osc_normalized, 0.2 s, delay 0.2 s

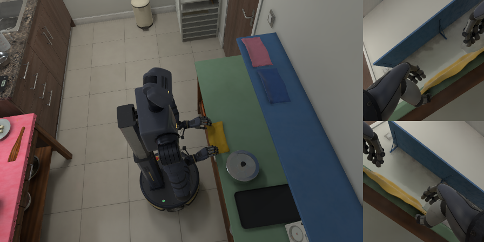R 360 -59 790, 88 8 -47, 47 8 88, 45, tips 15 18 124, 21 78 125, 4 79 126, -13 76 122, -28 78 109. L 369 137 790, 87 -16 -47, -45 12 -88, 46, tips 15 -18 124, 21 -78 125, 4 -79 125, -13 -76 122, -28 -78 109. Base. Camera 100 -701 2378, 5 50 -86, 98 -19 -6

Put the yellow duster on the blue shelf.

[0.000, 0.000, 0.000, 0.000, 0.000, 0.000, 0.24, -0.006, 0.005, 0.000, 0.000, -0.025, 0.000, 0.000, -0.028, 0.000, 0.000, 0.000, 0.000, 0.000, 0.000, 0.000, 0.000, 0.000, 0.000, 0.000, 0.000, 0.000, 0.37, -0.001, -0.063, -0.013, 0.000, 0.023, -0.006, 0.000, 0.004, -0.006, 0.000, 0.000, 0.000, 0.000, 0.000, 0.000, 0.000, 0.000, 0.000]
